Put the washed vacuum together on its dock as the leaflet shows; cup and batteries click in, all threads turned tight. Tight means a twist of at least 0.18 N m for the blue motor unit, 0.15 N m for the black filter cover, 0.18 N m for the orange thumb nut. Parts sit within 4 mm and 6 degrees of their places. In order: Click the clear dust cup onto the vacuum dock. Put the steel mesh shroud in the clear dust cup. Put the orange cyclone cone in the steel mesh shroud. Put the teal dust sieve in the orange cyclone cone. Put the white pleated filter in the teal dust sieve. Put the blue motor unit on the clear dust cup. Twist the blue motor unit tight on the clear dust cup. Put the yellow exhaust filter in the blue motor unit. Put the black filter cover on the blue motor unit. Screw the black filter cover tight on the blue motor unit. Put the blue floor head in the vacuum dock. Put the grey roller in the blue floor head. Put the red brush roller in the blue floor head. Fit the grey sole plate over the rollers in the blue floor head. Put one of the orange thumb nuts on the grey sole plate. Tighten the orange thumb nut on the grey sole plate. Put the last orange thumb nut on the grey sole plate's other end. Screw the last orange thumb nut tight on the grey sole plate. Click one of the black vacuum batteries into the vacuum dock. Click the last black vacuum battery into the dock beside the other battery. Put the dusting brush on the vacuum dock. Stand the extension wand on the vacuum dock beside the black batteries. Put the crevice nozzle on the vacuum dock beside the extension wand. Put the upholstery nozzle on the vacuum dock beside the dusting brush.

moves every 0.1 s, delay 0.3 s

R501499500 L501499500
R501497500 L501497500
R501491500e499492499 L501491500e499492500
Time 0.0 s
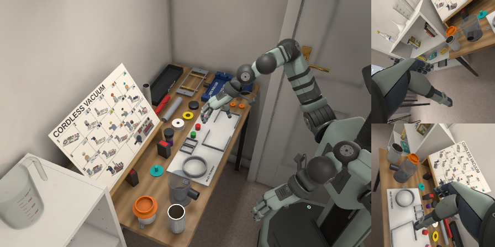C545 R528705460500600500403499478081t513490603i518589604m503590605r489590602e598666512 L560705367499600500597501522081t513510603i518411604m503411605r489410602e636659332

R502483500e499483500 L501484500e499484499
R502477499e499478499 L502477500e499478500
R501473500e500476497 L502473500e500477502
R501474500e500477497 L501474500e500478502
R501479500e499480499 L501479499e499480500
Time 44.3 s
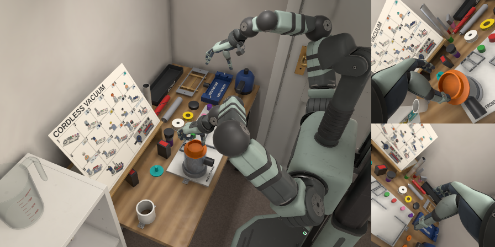C545 R533681512499600500409500542081t513490603i518589604m503590605r489590602e620642510 L505723450500600500592500460069t513502604i520420605m506419605r492466556e528645381

L466530492500485501500t500488500i500511500m500512500
L468535497500484501500t500498500i500501500m499500500e486529523
L470538501500484500500t500494500i499502500m500502500r500500499
L471539503500485500500t500501500i500502500m500502500r499500500
L474538505500487501500t500497500i500505500m500505500r499500500
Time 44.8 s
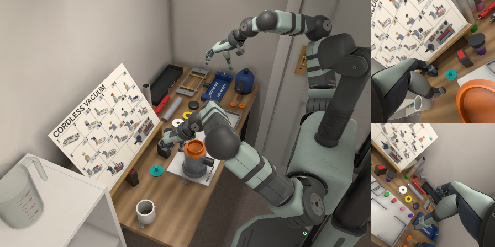C545 R533681512499600500409500542081t513490603i518589604m503590605r489590602e620642510 L485732446500600500599500483037t513485604i520436605m506436605r492466556e524651383

L478535504500489501500t500497500m500505500r500500501
L485528503t500496500i500501500m500501500r501500500
L491520501500497500500t500500501i500501500m500501500
L495510500t500499500
Lt500495499i500503499m500503499r500500499
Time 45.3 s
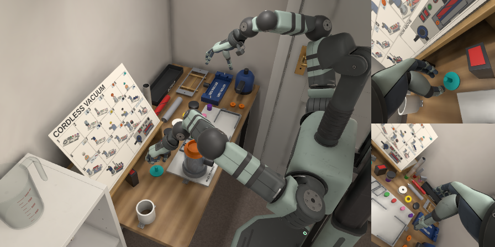C545 R533681512499600500409500542081t513490603i518589604m503590605r489590602e620642510 L471752448500600500600500508030t513483604i520440605m505439605r491466556e519669397

Lt500499499i500501500m500501500r499500500
hold
L501500498t500500501m500500501r500500501
L501505498t500499500
L501511499501500500500t501494499i500503499m500503499r500500498
L500514499t500499500i500501500m500501500r500500499
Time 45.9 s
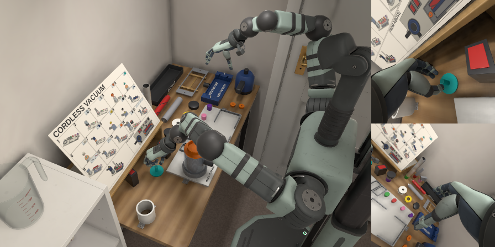C545 R533681512499600500409500542081t513490603i518589604m503590605r489590602e620642510 L469756449500600500600500510027t513480604i520441605m505441605r491466555e519674400

L500513499t500496500i500502500m500502500
Lt500502501i500499501m500500501r500500501
L501501499500501501500i500500501
L501499499
Lt500497500i500504500m500504500
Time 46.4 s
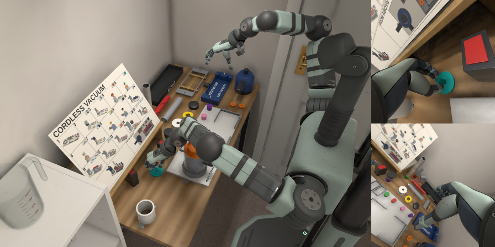C545 R533681512499600500409500542081t513490603i518589604m503590605r489590602e620642510 L469761449500600500600500510022t513477604i520442605m505442605r491466554e519678401

Lt500495500i500507500m500506500
Lt500495500i500508500m500506500
Lt500495500i500507500m500506500
Lt500495500i500508500m500506500
Lt500495500i500508499m500506499
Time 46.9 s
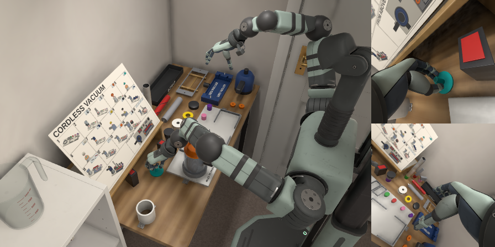C545 R533681512499600500409500542081t513490603i518589604m503590605r489590602e620642510 L469762449499600500600501509018t513476605i520445606m505445606r491466555e519678401

Lt500498499i499504499m500502499
Lt500493498i499503498m500503498r500500499
Lt500492497r500500497
Lt501493498m500502499
Lt501494498
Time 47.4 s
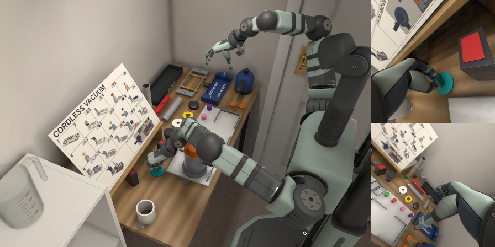C545 R533681512499600500409500542081t513490603i518589604m503590605r489590602e620642510 L469762449499600500600501509008t513473605i521454606m505452606r491466555e519678401

Lr500500498
Lr500499498
hold
hold
L502490498
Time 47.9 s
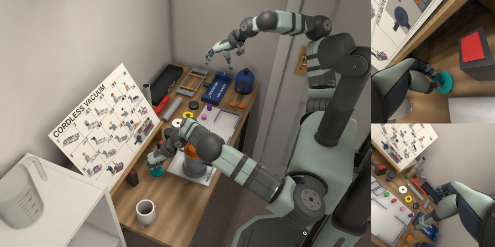C545 R533681512499600500409500542081t513490603i518589604m503590605r489590602e620642510 L469762449499600500600501509007t513472604i521453606m506451606r491466552e519678401

L504478498
L509468497501501500500
L514461497501504500500
L519456496500508500500
L522455496500511499500e505468478
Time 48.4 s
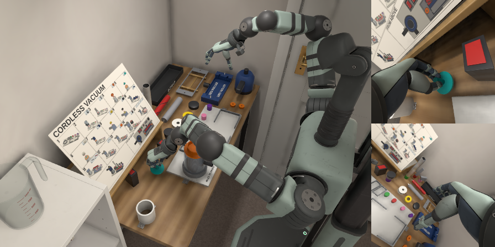C545 R533681512499600500409500542081t513490603i518589604m503590605r489590602e620642510 L470756449499600501600501509007t513472604i521453606m506451606r491465551e519675400

L523455496500513499500e506470476
L524455497500514500500e508471476
L526456500500514500500
L528458503500514499500
L531468505500513499500
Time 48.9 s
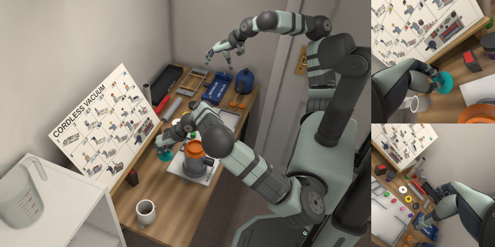C545 R533681512499600500409500542081t513490603i518589604m503590605r489590602e620642510 L481733447500600501600501490007t513472604i521453606m506451606r491465551e522657389

L534480507500512500500
L537494505500511500500
L537506502500509499500
L529512500500506499500
L518514499
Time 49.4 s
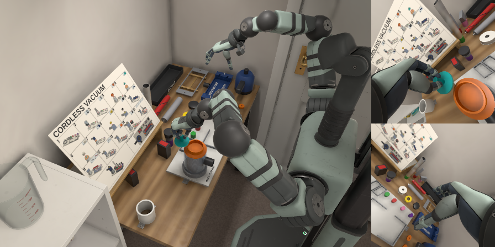C545 R533681512499600500409500542081t513490603i518589604m503590605r489590602e620642510 L498716450500600501594501466007t513472604i521453606m506451606r491465551e528644380

L509509499500501500500t501495499m499504498
L503503499
hold
hold
hold
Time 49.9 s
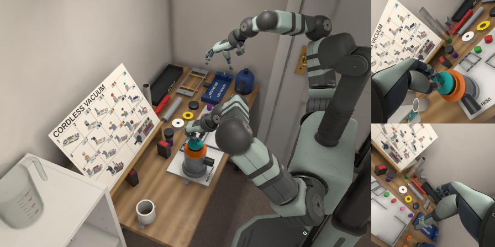C545 R533681512499600500409500542081t513490603i518589604m503590605r489590602e620642510 L509722451500600500591500459007t513472604i521453606m505451605r491465551e530643381

L500500499499500501500
L500503499
L501506499
L501508498
L500510498m501502499
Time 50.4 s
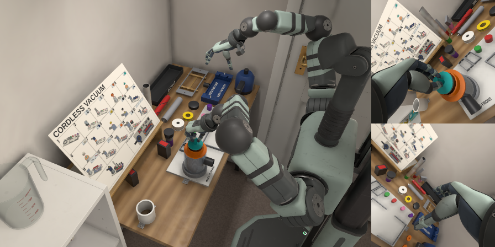C545 R533681512499600500409500542081t513490603i518589604m503590605r489590602e620642510 L509722451500600499591500458007t513472605i520453606m505451605r491465551e530643381

L500511498
L501510499
L501506499e496506503
Le497504502
hold
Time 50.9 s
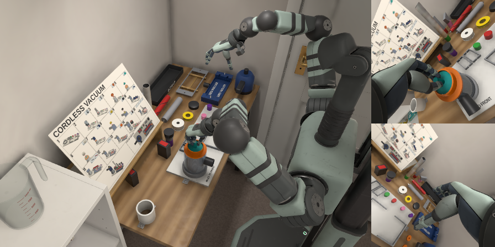C545 R533681512499600500409500542081t513490603i518589604m503590605r489590602e620642510 L509727450500600499591500459007t513472605i520453606m506451605r491465551e529645383

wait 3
Lt500497499i499501499m500501499
Lt500501500i500500501m500501500
Li500499500m500499500
Lt500501500
Lt500501500i500499499m500498500
Lt500501500i500498500
Lt500505500i500494500m500495500
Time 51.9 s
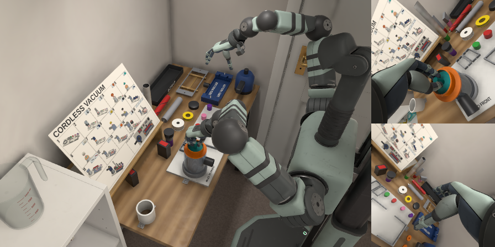C545 R533681512499600500409500542081t513490603i518589604m503590605r489590602e620642510 L509728451499600499591500459009t513473605i521452606m506450605r491465551e528646384

Lt500507500i500491500m500493500r500501502
Lt500505500r500501503
Lt500502500r500501504
Li499498500
hold
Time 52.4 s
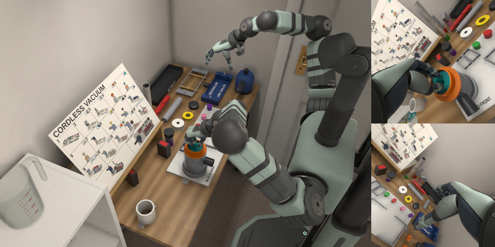C545 R533681512499600500409500542081t513490603i518589604m503590605r489590602e620642510 L509729450499600499591500459016t513476605i521448606m506447605r491465551e528646384

L501495499t500501500r500500501
L500488499
L500483498
L500482498
L500486499
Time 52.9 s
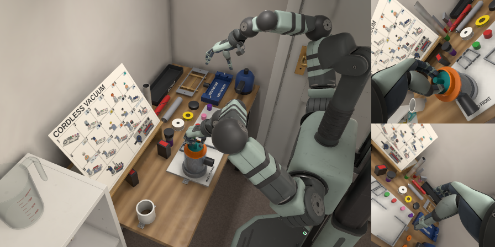C545 R533681512499600500409500542081t513490603i518589604m503590605r489590602e620642510 L509728451499600499591500458025t513479605i520442606m506442605r491466555e528646384

L500493499
hold
hold
hold
Ri501500500r500493501
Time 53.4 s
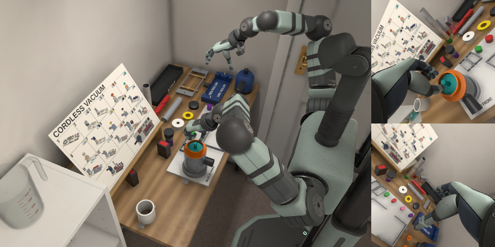C545 R533681512499600500409499542081t513490603i518589604m503590605r489590602e620642510 L509721450499600499591500459026t513480605i520442606m506442605r491466555e530643381

Rm501500500r500468497
Ri502500500m502500500r501447476
Rr502454458
Rr502475461
Rr501494477
hold
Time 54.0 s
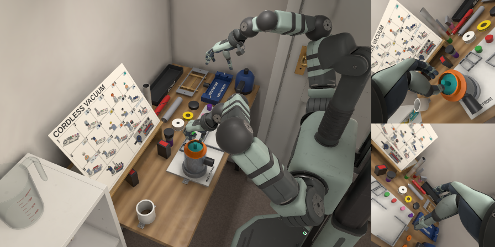C545 R533681512499600500409500542081t513490603i519589604m504590605r490558599e620642510 L509721450499600499591500459026t513480605i520442606m506442605r491466555e530643381

Rr500500495
R497504499t500503501i500494501m500497500r500501496 L498498495
R491511500t500505501i500493501m500495500 L493495488
R484521501500498500500m500495500 L487493478
R478530502500494500500t500504501m500495500 L481493469e490503467
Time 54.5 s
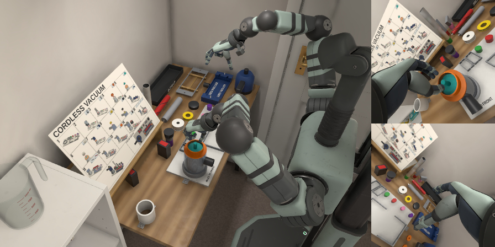C545 R533681512499600500409500542081t513489603i520589604m505590605r492533558e620642510 L509721450499600499591500458026t513480605i520442606m506442605r491466555e530643381

R475537502500490500500t500506501i500497500m500497500 L476494463
R473541502500487500500t500520502i500490501m500491500r500500498 L474496459
R473543502500484501500t500502500i500499500m500499500r500499500 L474496457
R473544501500483501500t500497499i500503500r500500501 L474498456
R473544500500483500500r500500501 L474500456501500500500
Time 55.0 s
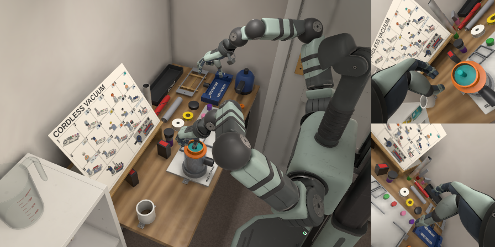C545 R523694513500600500406500534074t513496605i520581605m505583605r492534555e613647514 L500718438499600500591500458026t513480605i520442606m506442605r491466555e527644367

R474544497500483500500t500495499 L474502456e496518457
R475545496500485501500 L474502456e498520460
R477546496500488501500 L474503456
R478547497500492501500 L475504457500500500500
R479546497 L476504457
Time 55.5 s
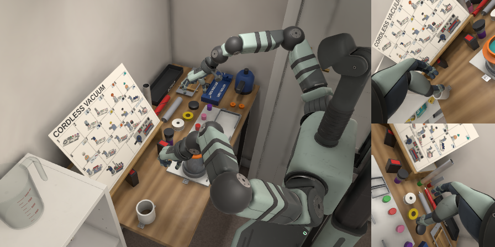C545 R509716514500600500400500507070t513498605i520581606m505582605r492534555e600658518 L487718417500600500591501458026t513480605i520442606m506442605r491466555e524650342

R481546498e472530497 L476503457
R483544500 L479502460500500500500
R487538501 L483502466
R492529500 L488500474
R496518500 L494499484
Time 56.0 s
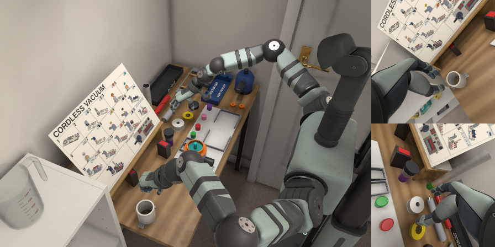C545 R495744513500600500400500491072t513497605i520581606m505582605r492534555e585671518 L471720391500600501591500459026t513480605i520442606m506442605r491466555e527660322

R500507500 L499499494
hold
L501499501
R501499501
hold
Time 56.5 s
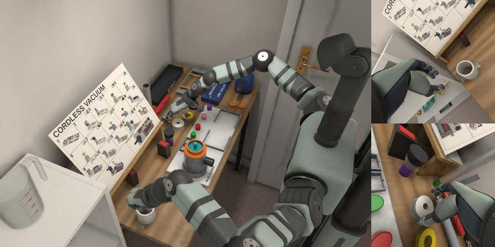C545 R490758513500600500400500491072t513497605i520581606m505582605r492534555e579680516 L465721379500600501591500458026t513480605i520442606m506442605r491466555e530665316

hold
L502499501
hold
L502499501
hold
hold
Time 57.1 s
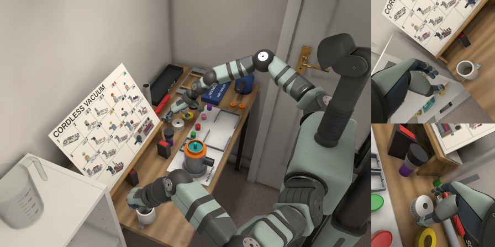C545 R490758513499600500400499491072t513497605i520581606m505582605r492534555e579680516 L465721379500600501591500459026t513480605i520442606m506442605r491466555e530665316

R501505501t500501500m500498500
R501511502501499500500t500502500m500499500
R501513502t500508501i500497500m500496500r500500499
R501512500t500501500i500498500m500499500r500500501
R501507500t500505500i500498500m500497500r500500499
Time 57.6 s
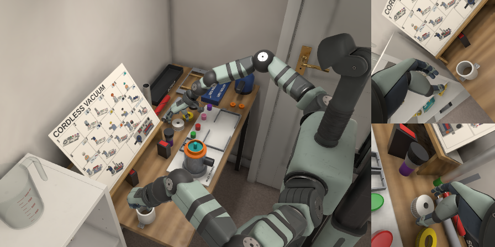C545 R490760513500600500400500491071t513498605i520581606m505581605r492534555e579681516 L465721379500600501591500459026t513480605i520442606m506442605r491466555e530665316

R501502500t500497499i500500499m500501500r500500501
Ri500501500
Rt500500499i501500500m500498500
Rt500505500i500496500m500495500
Rt500506500
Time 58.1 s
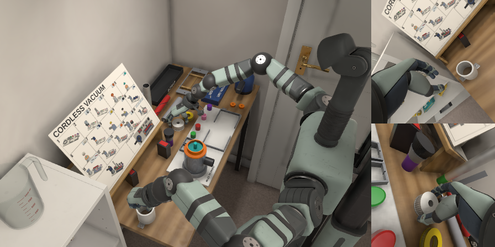C545 R490764514500600501400500490065t513501605i520579605m505579605r492534555e578683516 L465721379500600501591500458026t513480605i520442606m506442605r491466555e530665316

Rt500506500i500496500m500495500
Rt500506500i500495500m500495500
Rt500505500i500495500m500495500
Rt500501500i500495500m501500500
Rt500504500i500499500m500499500r500500499
Rt500512500i500496500m500495499r500500498
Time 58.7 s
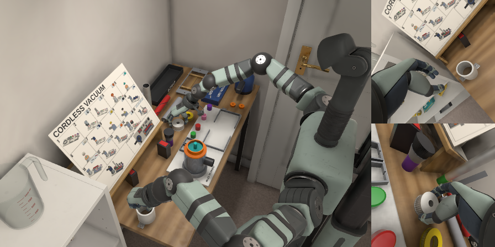C545 R490764514500600501400500490056t513506604i520575605m505574605r492534556e578683516 L465721379500600501591500459026t513480605i520442606m506442605r491466555e530665316

Rt501520499i499493500m500491499r500500497
Rt501521498i499491500m500490499
Ri499490499m500489498r500500498
Rr500500498
Rr500500498
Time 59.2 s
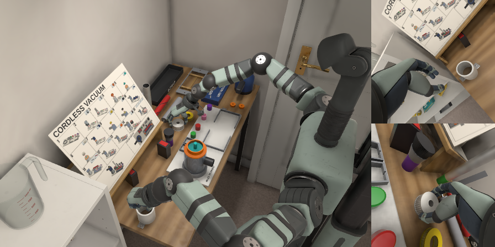C545 R490764514500600501400500490052t513508605i520572605m505573605r492534554e578683516 L465721379500600501591500459026t513480605i520442606m506442605r491466555e530665316

Rr500500498
hold
Rr500500498
R502499500
hold
Rr500501498
hold
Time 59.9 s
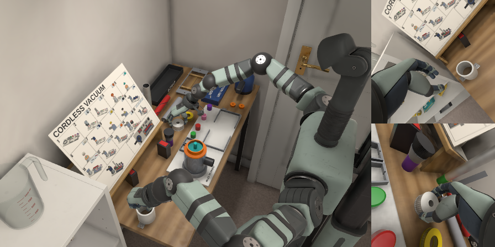C545 R490764514500600501400500490051t513509605i520572605m505572605r492534550e578683516 L465721379500600501591500458026t513480605i520442606m506442605r491466555e530665316

hold
R502489497
R504478493r500501499
R508469485500501500500
R511465476500502500500e511478501
R513463469500505500500e510477499
R515464465500508500500e507476495
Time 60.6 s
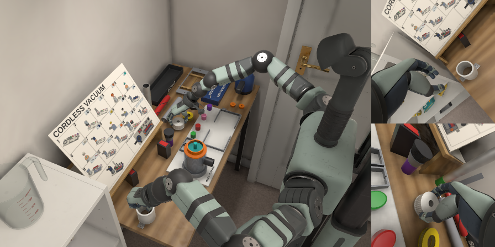C545 R491760512500600501400500490051t513509605i520572605m505572605r492535547e579680516 L465721379500600501591500458026t513480605i520442606m506442605r491466555e530665316

R515465463500511500500 L501499500
R514465462500513500500
R513465461500513500500
R513465461500514499500
R513466461500514499500
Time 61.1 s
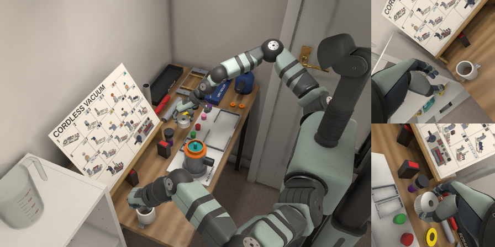C545 R498741496499600501400499503051t513509605i520572605m505572605r492536547e584666515 L465721379500600501591500459026t513480605i520442606m506442605r491466555e530665316

R512467460500514500500
R512470459500513500500
R512474457500512500500e489481464
R510483457500509500500
R507494459499506500500e489488463
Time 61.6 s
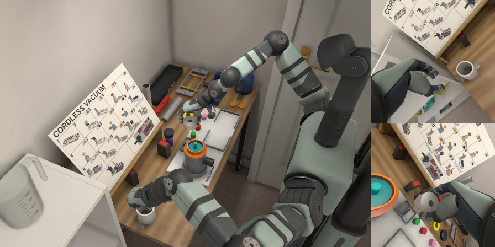C545 R504722474499600501404499528051t513509605i520572605m505572605r492536547e582650500 L465720379500600501591500459026t513480605i520442606m506442605r491466555e530665316

R505507470499503500500e492492469
R503514483500501500500
R502510494
hold
hold
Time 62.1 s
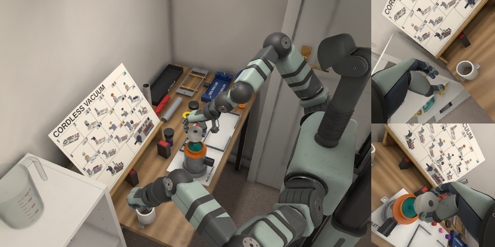C545 R508716452500600501409499542051t513509605i520572605m505572605r492536547e577642481 L465721379500600501591500459026t513480605i520442606m506442605r491466555e529665316

hold
R501500499500500499500
hold
R501501500499500499500
R501502500
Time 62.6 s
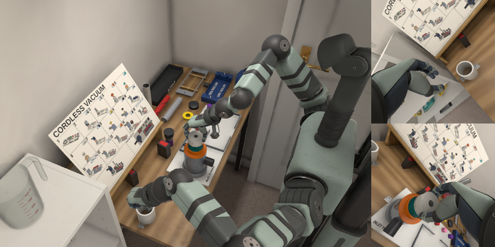C545 R509719450500600501409499542051t513509605i520572605m505572605r492536547e576643480 L465720379500600501591500458026t513480605i520442606m506442605r491466555e529665316

R501503501500500500500
R502505501
R502508500
R502509500
R502509501
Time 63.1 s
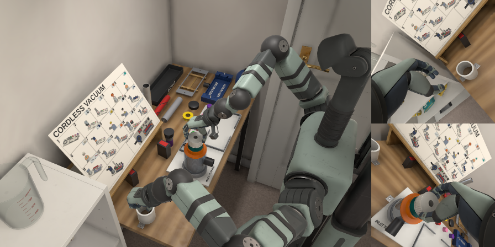C545 R508720450501600500409501542051t513509605i520572605m505572605r492536547e575643479 L465720379500600501591500459026t513480605i520442606m506442605r491466555e530665316

R502509501
R502511501t502520497i499491500m499490499
R502514501
R502511501
hold
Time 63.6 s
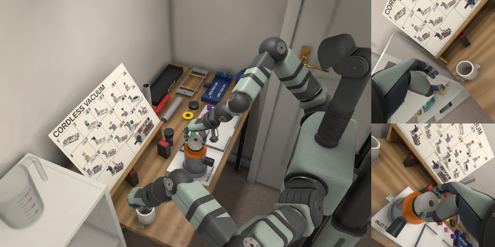C545 R508724450501600500409500542051t513509605i520572605m505572605r492536547e573645479 L465720379500600501591500459026t513480605i520442606m506442605r491466555e529665316

hold
hold
R502506501t500520497i499489500m501489499
R502509501
R501508501
hold
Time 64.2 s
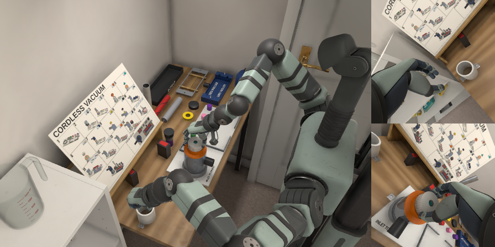C545 R509727450501600501409501542051t514509605i520572605m504573605r492536547e572646479 L465720379500600501591500459026t513480605i520442606m506442605r491466555e529665316

R502504501
hold
hold
R502501501
R502499501500500500500t500516498i500492500m500492499
Rt500505500i500497500m500497500
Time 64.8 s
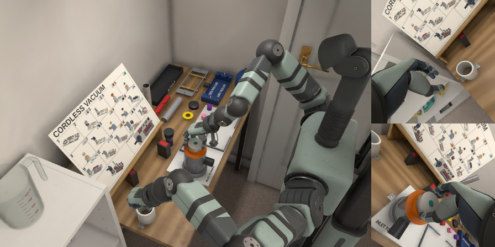C545 R508729450501600501409500542051t514508605i520572605m505572605r492536547e571647479 L465720379500600501591500458026t513480605i520442606m506442605r491466555e529665316

Rt500499500i499500500m500501500
Ri500501500
Ri500501500m500501500
R501499500t500499500i500501500m500501500
Rt500497500i500503500m500503500
Rt500492500i500507500m500506500r500499502
Rm500506500r500498505
Rt499495500i500503500m500503500r500498507
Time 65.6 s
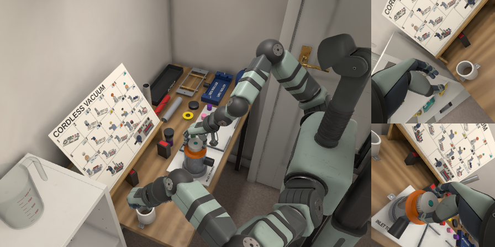C545 R508728450501600501409500542056t513506605i520574605m505574605r492536547e571647479 L465720379500600501591500459026t513480605i520442606m506442605r491466555e529665316

Ri500501500m500501500r500499505
R501493501t499499500m500501500r500500504
R501487501
R502484500
R502484500
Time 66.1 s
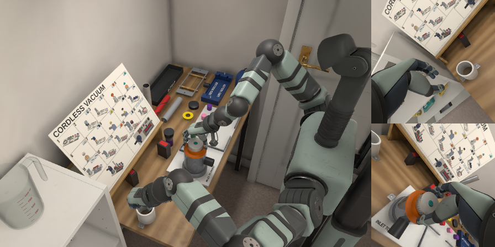C545 R508728450501600501409500542069t513498605i520580606m505580606r492534553e571647479 L465720379500600501591500458026t513480605i520442606m506442605r491466555e530665316

R502490500
hold
hold
hold
hold
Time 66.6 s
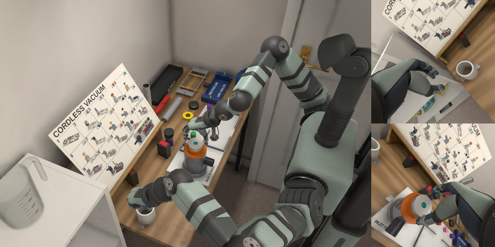C545 R509722450501600501409500542070t513498605i520580606m505581606r492534555e575643479 L465720379500600501591500458026t513480605i520442606m506442605r491466555e530665316

hold
Rt500496499i499505498m500502499r500500501
Rt500487497i499515494m500510497r499501513
Rt499478491i498524488m499520492r498521536
Rt498476486i498524486m498521490r497553540
Rt500483487i499516489m498520489r499575518
Rm499513492
Ri500503498
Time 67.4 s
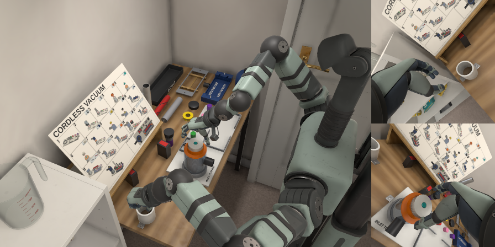C545 R509722450501600501409500542081t512490603i519589602m505586604r491533562e575643479 L465720379500600501591500458026t513480605i520442606m506442605r491466555e529665316

Rt501498498r500510494
R502499502t500502502i500499502m500498502r500499502
R506499509500503500500t500506505i500495504m500493505r500494506
R512500519500506500500t500509508i500491507m500493506r500490508
R519502530500509500500t500508507i500494504m500494504r500495504
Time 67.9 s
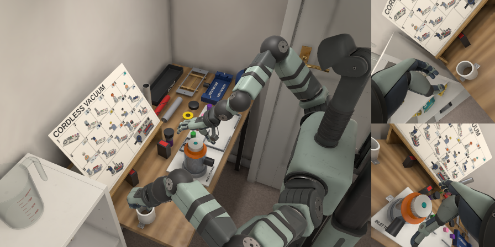C545 R509722450501600501409500542081t512469589i518610589m503610591r490609588e574643479 L465720379500600501591500458026t513480605i520442606m506442605r491466555e529665316

R524503538500513500500t500501501i500495504m500495504r500496503
R525503543500516501500i500496503r500498501e518493516
R525503545500517501500t500499499
R524502543500518500500t500502501e517494511
R522502541500518499500t500503502m500499500e515493506
